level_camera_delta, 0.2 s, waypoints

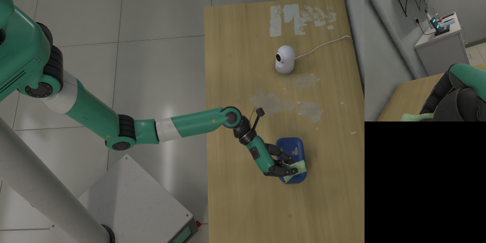R 175 1530 651, 82 57 -6, -7 0 -100, 0, tips 23 50 151, 26 72 154, 9 56 78. Camera 2396, -11 87 48, 99 13 0

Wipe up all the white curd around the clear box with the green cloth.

R500500500t502522491i503477490m500500501
